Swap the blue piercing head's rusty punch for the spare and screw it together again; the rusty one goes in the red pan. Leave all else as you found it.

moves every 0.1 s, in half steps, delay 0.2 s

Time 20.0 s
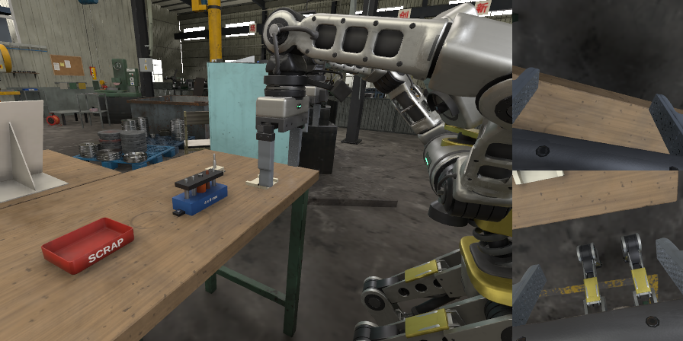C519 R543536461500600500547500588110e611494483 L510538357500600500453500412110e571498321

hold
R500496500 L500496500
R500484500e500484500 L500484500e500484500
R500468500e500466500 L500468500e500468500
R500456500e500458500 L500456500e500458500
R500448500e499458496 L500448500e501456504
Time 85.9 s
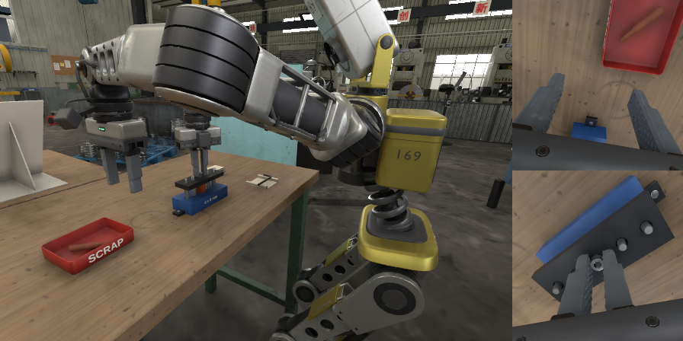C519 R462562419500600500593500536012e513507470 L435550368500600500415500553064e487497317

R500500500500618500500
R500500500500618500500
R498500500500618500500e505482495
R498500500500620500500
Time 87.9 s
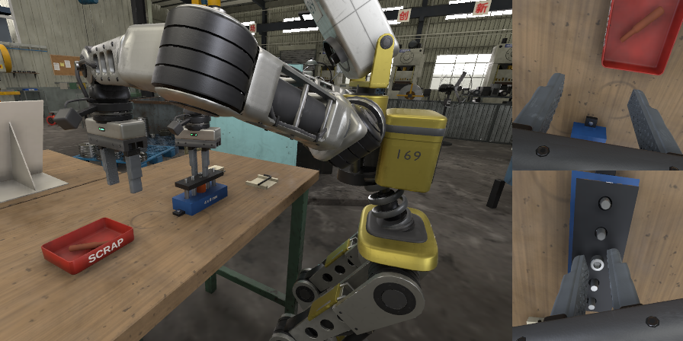C519 R461562419500600500400500499020e515498467 L435550368500600500415500553064e487497317

R500500500500382502500
R500502500500382502500
R500500500500382500500
R500500500500382500500
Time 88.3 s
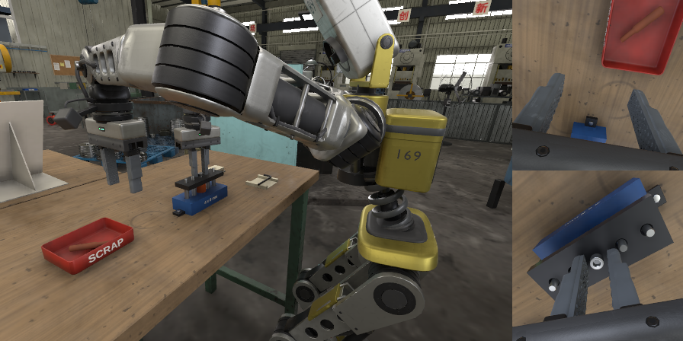C519 R461562419500600500438500422020e514501468 L435550368500600500415500553064e487497317

R500500500500382500500
R500500500500382500500
R500500500500382500500
R500500500500382500500
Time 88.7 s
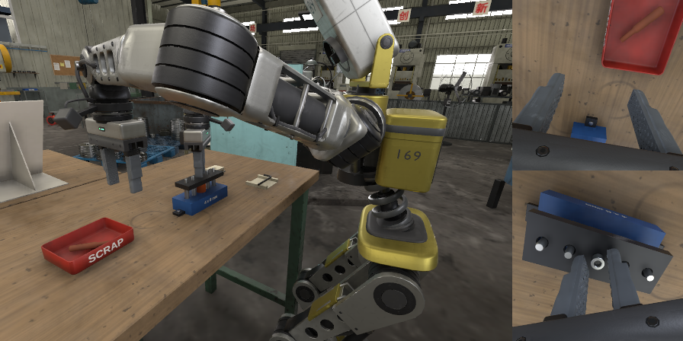C519 R461562419500600500521500402020e514504469 L435550368500600500415500553064e487497317

R500500500500382500500
R500500500500384500500
R500500500500384500500
R500500500500382500500
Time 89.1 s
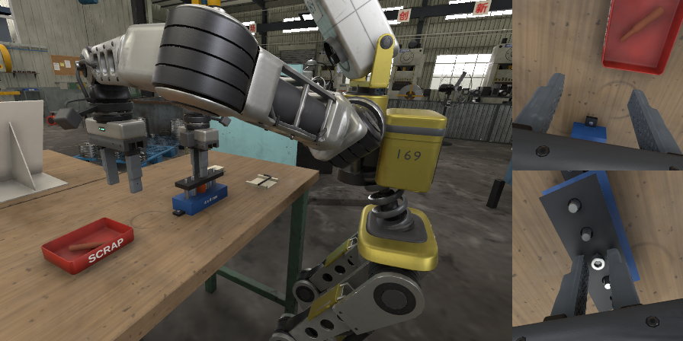C519 R461562420500600500589500454020e513507470 L435550368500600500415500553064e487497317

R500500500500382500500
R500500500500382500500
R500500500500382500500
R500500500500382500500
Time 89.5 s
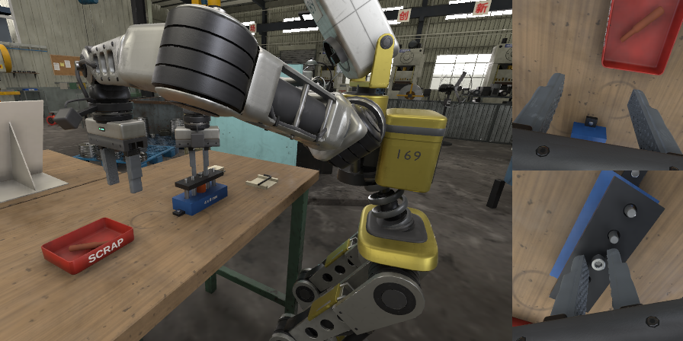C519 R461562420500600500592500540020e513509470 L435550368500600500415500553064e487497317

R500500500500382500500
R500502500500382500500
R500500500500382500500
R500500500500382500500
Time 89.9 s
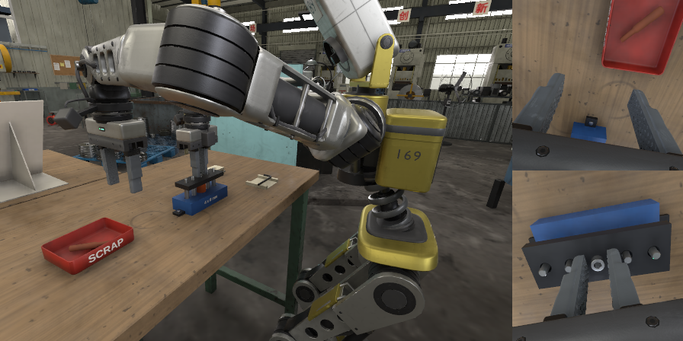C519 R461562420500600500527500596020e513510470 L435550368500600500415500553064e487497317

R500500500500390500500
R500500500500430500500
hold
hold
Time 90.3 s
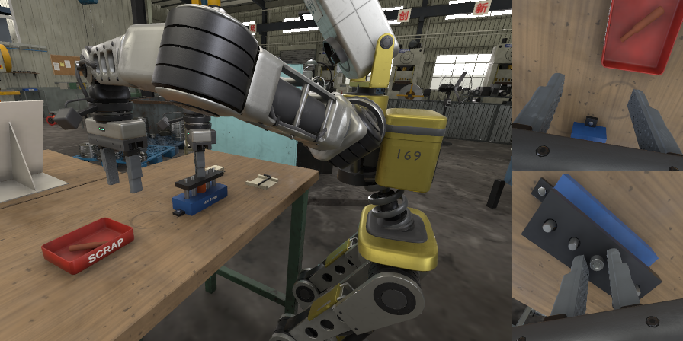C519 R461562420500600500448500586020e512511470 L435550368500600500415500553064e487497317

hold
R500500500500550500480
R500500500500598500500e502488500
R500500500500616500500
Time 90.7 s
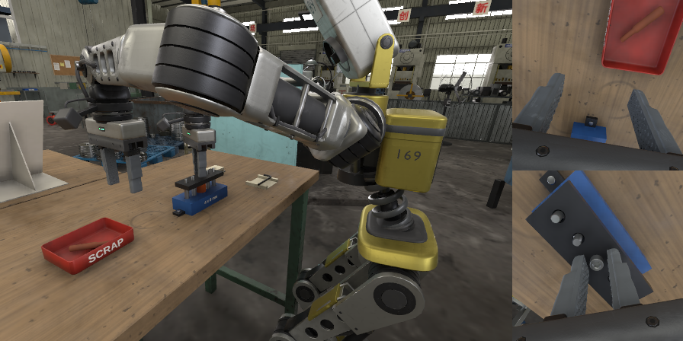C519 R461562420500600500448500586020e512511470 L435550368500600500415500553064e487497317

R500500500500618500500
R500500500500618500500
R500500500500618500500
R500500500500618500500
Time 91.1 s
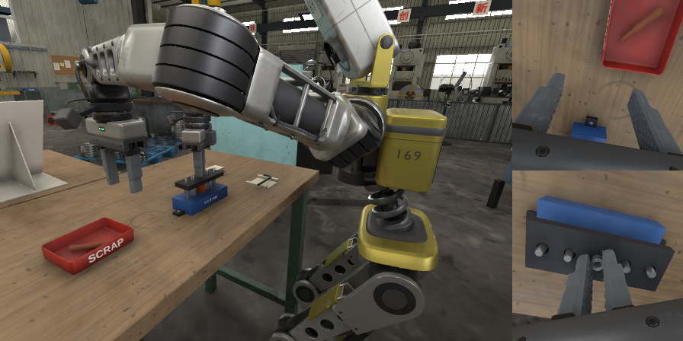C519 R462562419500600500532500595012e513509470 L435550368500600500415500553064e487497317

R500500500500618500500
R500500500500618500500
R500500500500618500500
R500500500500618500500
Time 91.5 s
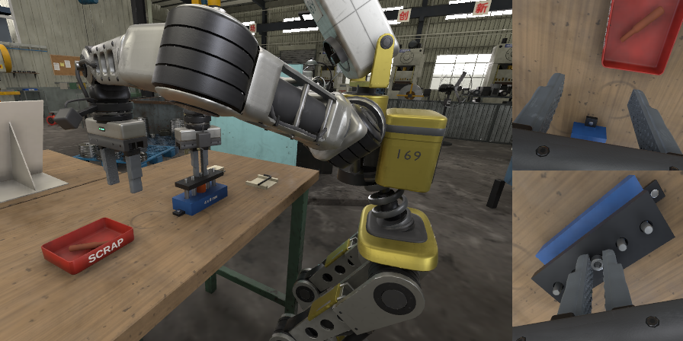C519 R462562419500600500594500535012e513508470 L435550368500600500415500553064e487497317

R500500500500618500500
R500500500500618500500
R498500500500618500500
R498500500500618500500e503484493
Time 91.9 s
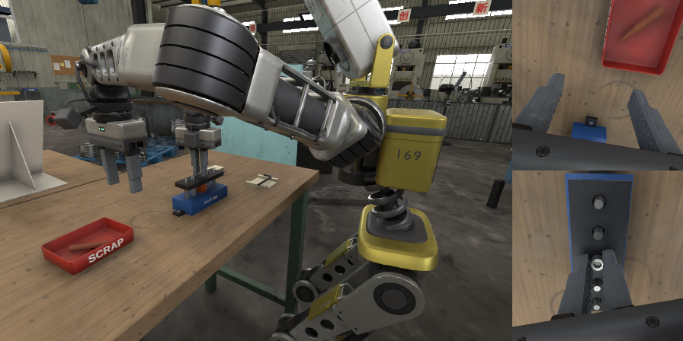C519 R462562419500600500587500450012e513506470 L435550368500600500415500553064e487497317

R498500500500618500500 Le498508498
R498500500500618500500
R498500500500618500500
R498500500500618500500
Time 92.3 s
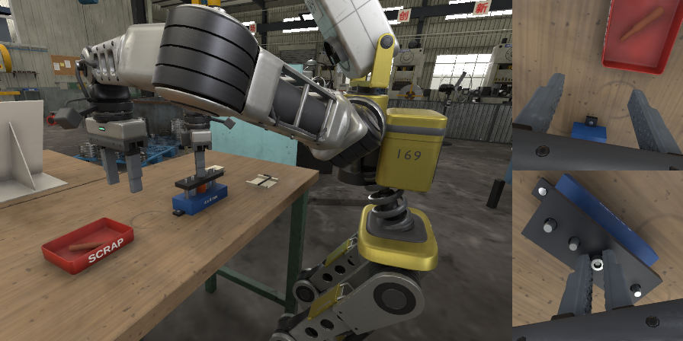C519 R462562419500600500516500401012e514503469 L436550368500600500415500553064e486498317

R498500500500618500500
R498500500500618500500
R498500500500618500500
R498500500500618500500
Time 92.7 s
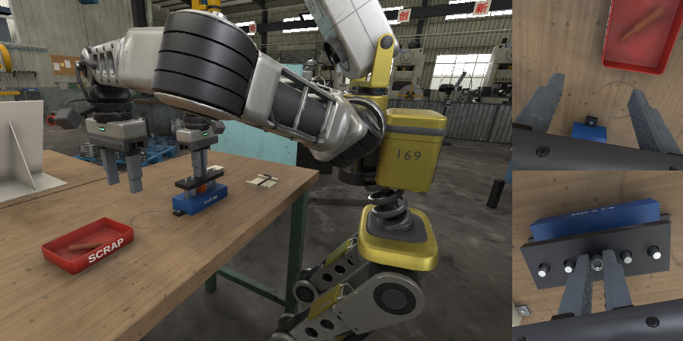C519 R462562419500600500434500425012e515501468 L435550368500600500415500553064e486498317

R498500500502618500500
R498500500502618500500
R498500500500602500510
R500500500500520502508
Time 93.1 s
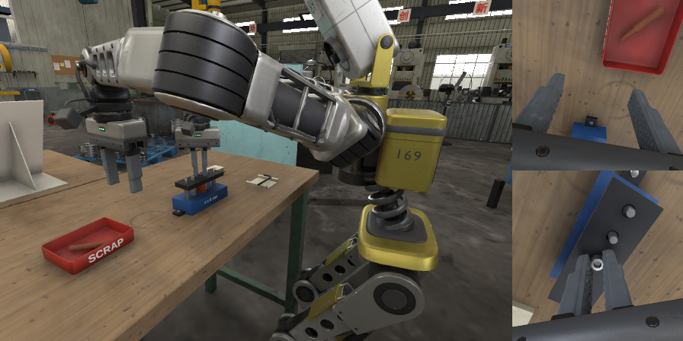C519 R462562419501600500400501504012e515498466 L435550368500600500415500553064e486498317

R500500500500432500500
R500500500500390500500
R500502502500382500500
R500500500500382500500
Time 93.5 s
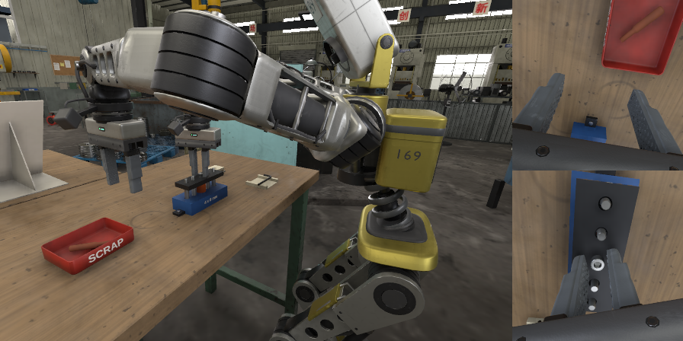C519 R461562419500600500400500499020e515499467 L435550368500600500415500553064e486498317

R500500500500382500500
R500500500500382500500
R500500500500382500500
R500500500500382500500
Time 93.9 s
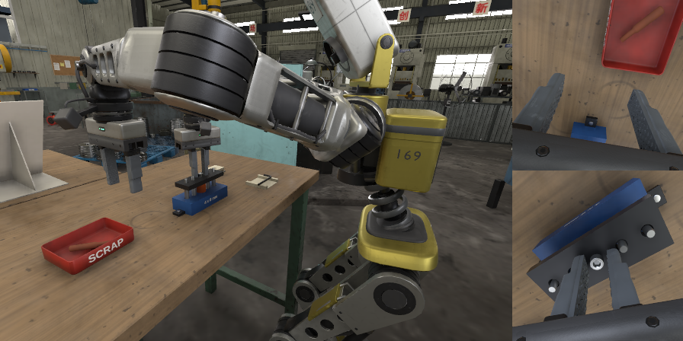C519 R461562420500600500437500422020e514502468 L435550368500600500415500553064e486498317

R500500500500382500500
R500500500500382500500
R500500500500382500500
R500500500500382500500e503500504
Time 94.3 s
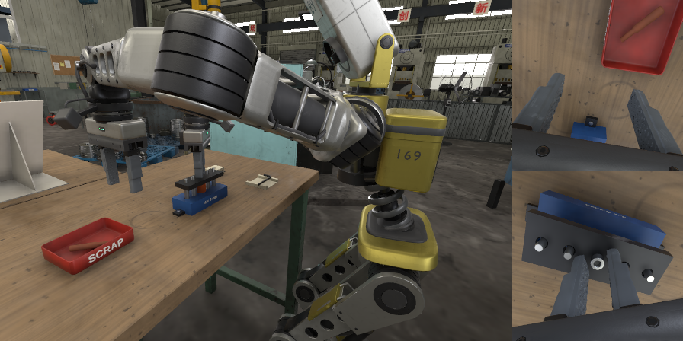C519 R461562419500600500521500402020e514505469 L435550368500600500415500553064e486498317

R500500500500382500500
R500500500500382500500
R500500500500382500500
R500500500500382500500
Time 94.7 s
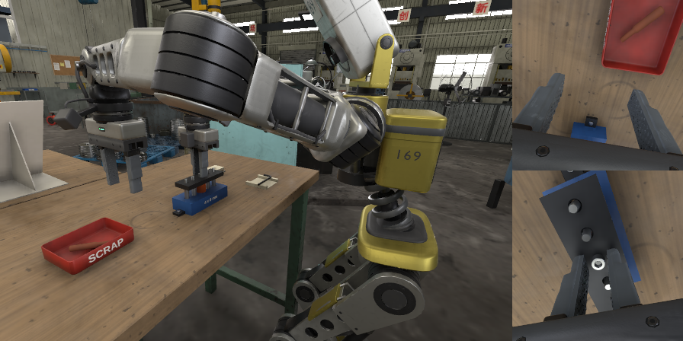C519 R461562419500600500589500454020e513506469 L435550368500600500415500553064e486498317

R500500500500382500500
R500502500500382500500
R500500500500382500500
R500500500500382500500
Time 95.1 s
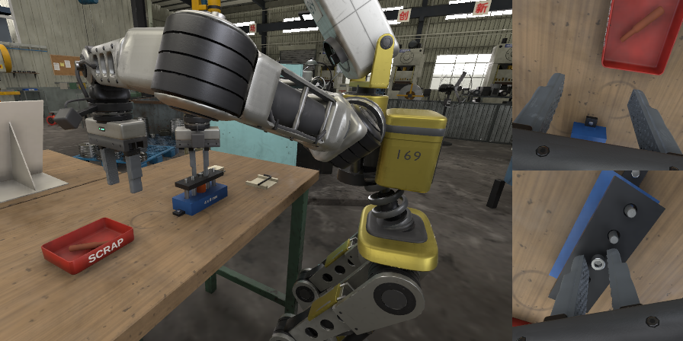C519 R461562420500600500592500540020e513508470 L435550368500600500415500553064e486498317

R500500500500382500500
R500500500500382500500
R500500500500382500500
R502500500502382500500
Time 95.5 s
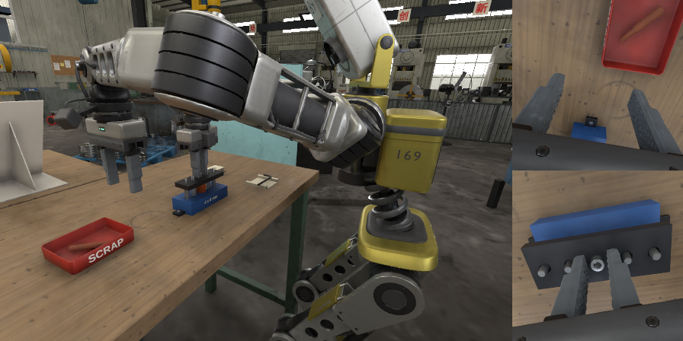C519 R461562420500600500527500596020e513510471 L435550368500600500415500553064e486498317

R500500500502390500500
R500500498500432500500
R500500500500476500500
R500500500500496500500
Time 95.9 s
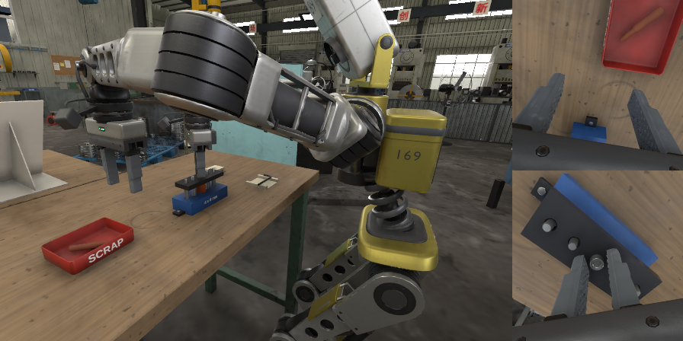C519 R461562420500600500448500585020e512511470 L435550368500600500415500553064e486498317

hold
R500500500500508500480
R500500500500550500500
R500500500500594500500
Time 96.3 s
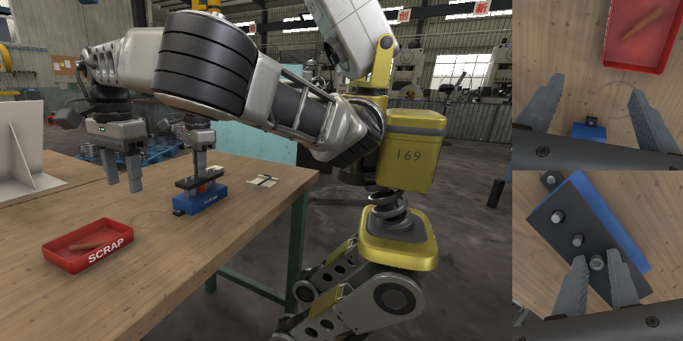C519 R461562419500600500445500583018e512511470 L435550368500600500415500553064e486498317

R500500500500614500500
R500500500500618500500
R500500500500618500500
R500500500500618500500
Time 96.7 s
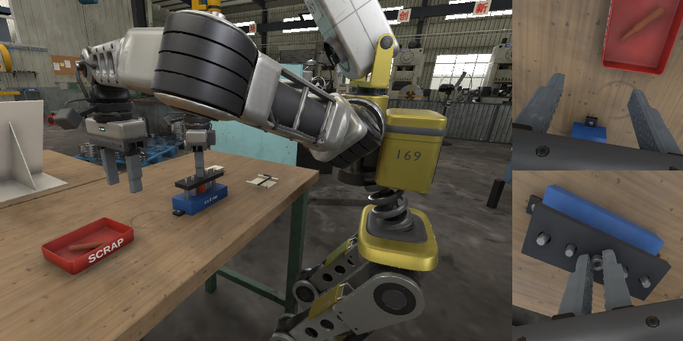C519 R461562419500600500510500600012e513510470 L435550368500600500415500553064e486498317

R500500500500618500500
R500500500500618500500
R500500500500618500500
R500500500500618500500e501486496
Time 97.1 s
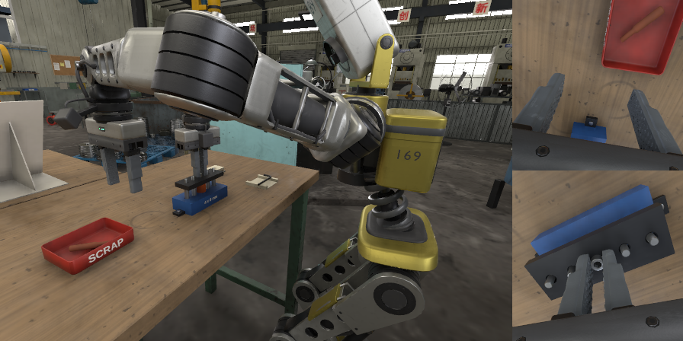C519 R462562420500600500583500555012e513509470 L435550368500600500415500553064e486498317

R500500500500618500500
R500500500500618500500
R498500500500618500500
R498500500500618500500
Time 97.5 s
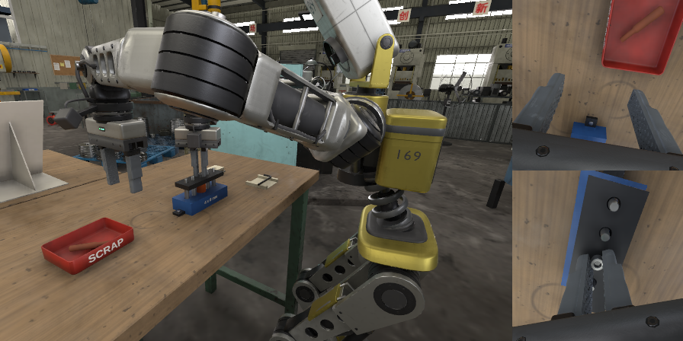C519 R462562420500600500595500470012e513506470 L435550368500600500415500553064e486498317

R498500500500618500500
R498500500500618500500
R498500500500618502500
R498500500500618502500
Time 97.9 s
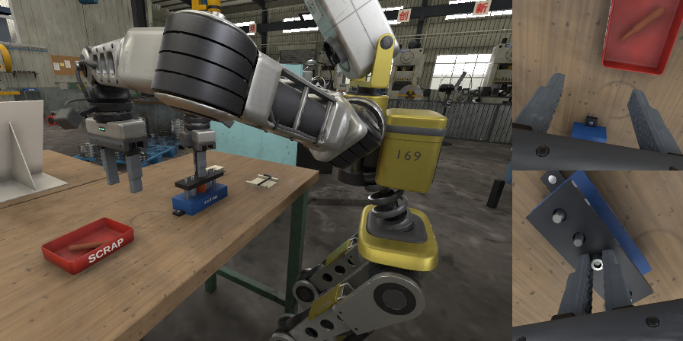C519 R462563419501600500538500407012e514505469 L435550368500600500415500553064e486498317

R498500500500618500500
R498500500500618500500
R498500500500618500500e504482491
R498500500500618500500
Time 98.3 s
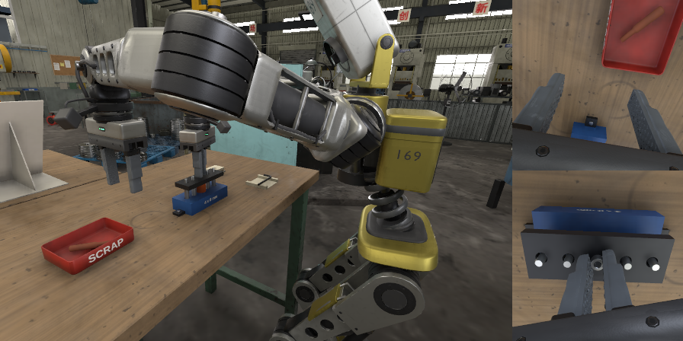C519 R462563419500600500452500412012e514502468 L435550368500600500415500553064e486498317

R498500500500618500500
R498500500500618500500
R498500500502618500500
R500500500502602500510
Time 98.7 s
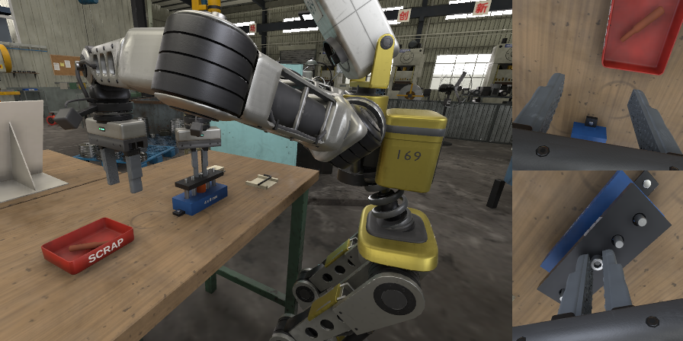C519 R462563419500600500402500482012e515499467 L435550368500600500415500553064e486498317

R500500500500520500508
R500500500500432500500
R500500502500390500500
R500500502500382500500
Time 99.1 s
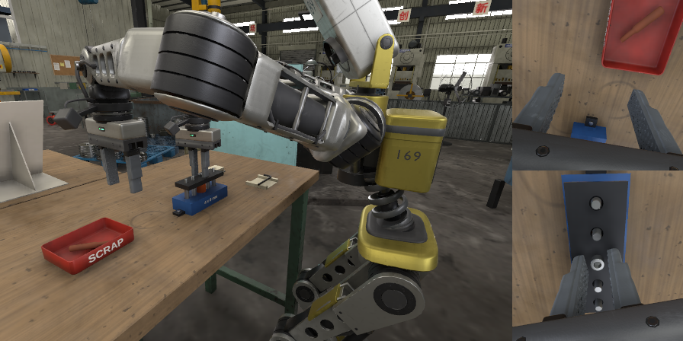C519 R462563419500600500402500520020e515498466 L435550368500600500415500553064e486498317

R500500500500382500500
R500502498500382500500
R500502500500382500500
R500500500500382500500
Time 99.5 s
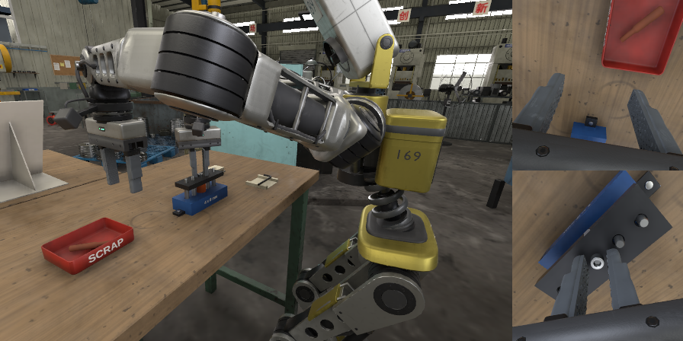C519 R461563419500600500422500438020e514501468 L435550368500600500415500553064e486498317

R500500500500382500500
R500500500500382500500
R500500500500382500500
R500500500500382500500
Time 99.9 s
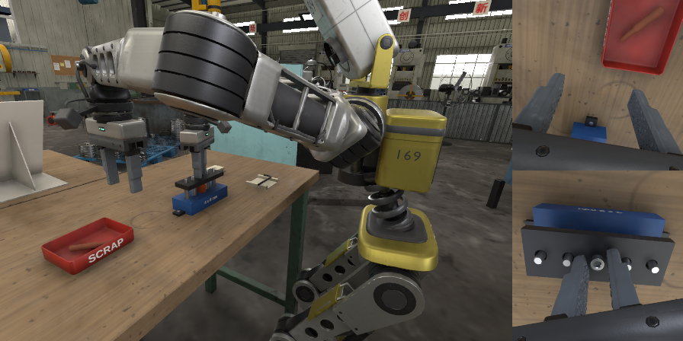C519 R461563419500600500499500400020e514504469 L435550368500600500415500553064e486498317

R500500500500382500500
R500500500500382500500
R500500500500382500500
R500500500500382500500
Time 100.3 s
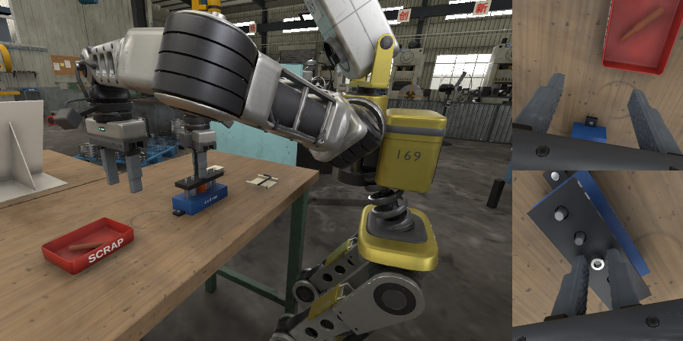C519 R462563419500600500577500436020e513507470 L435550368500600500415500553064e486498317

R500500500500382500500
R500500500500382500500
R500500500500382500500
R500500500500382500500
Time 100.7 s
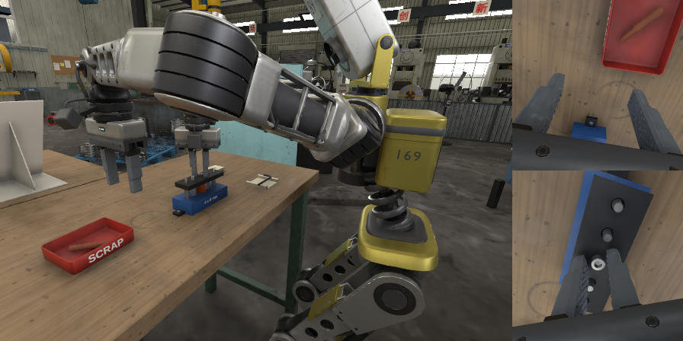C519 R461563419500600500598500519020e513509470 L435550368500600500415500553064e486498317

R500500500500382500500
R500500500500382500500
R500500500500382500500
R500500500500382500500
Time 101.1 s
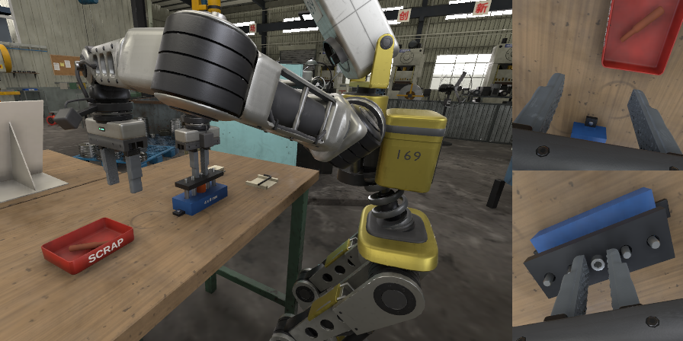C519 R461563420500600500547500588020e513510471 L435550368500600500415500553064e486498317

R500500500500382500500
R500502500502390500500
R500500500502432500500
R500500500500476500500
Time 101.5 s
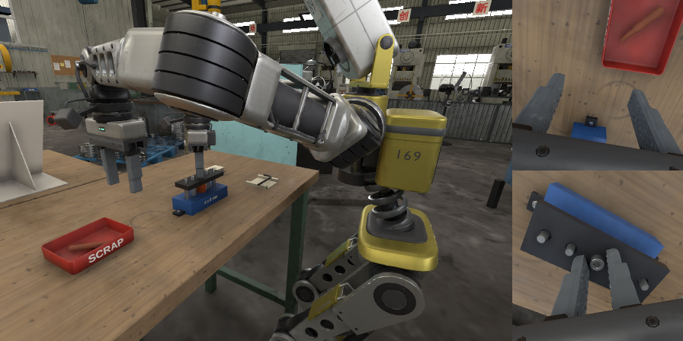C519 R461563420500600500462500593020e512512471 L435550368500600500415500553064e486498317

R500500500
hold
R500500500500508500480
R500500500500548500500
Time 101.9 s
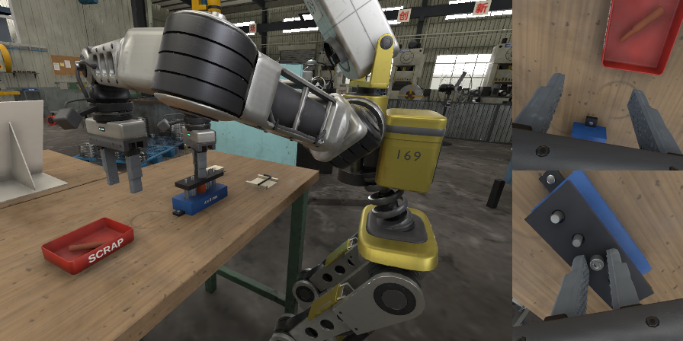C519 R461563420500600500444500583020e512512471 L435550368500600500415500553064e486498317

R500500500500594500500
R498500500500614500500e502486498
R498500500500618500500
R500500500500618500500
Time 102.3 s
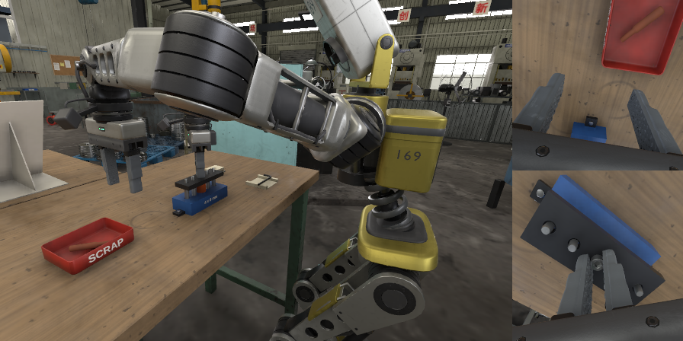C519 R462563419500600500488500599012e513510470 L435550368500600500415500553064e486498317

R500500500500618500500
R500500500500618500500
R500500500500618500500
R500498500500618500500
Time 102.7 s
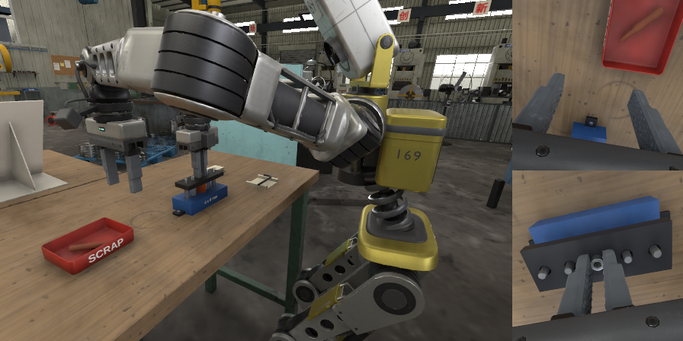C519 R462563419500600500569500572012e513509470 L435550368500600500415500553064e486498317

R500498500500618500500
R500498500500618500500
R500498500500618500500
R500498500500618500500
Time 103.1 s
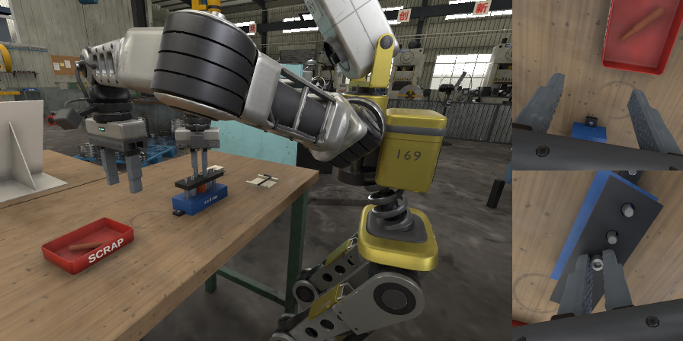C519 R462563419500600500600500492012e513507470 L435550368500600500415500553064e486498317

R500498500500618500500
R500498500500618500500
R498498500500618500500
R498498500500618500500
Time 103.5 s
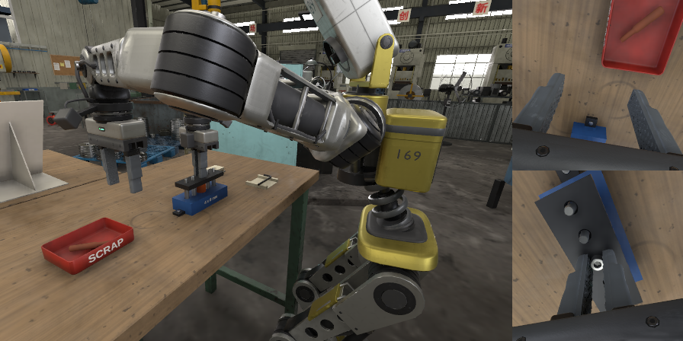C519 R462563419500600500557500418012e513505470 L435550368500600500415500553064e486498317

R500498500500618500500
R500500500500618500500
R500500500500618500500e504482491
R502500500500620498500
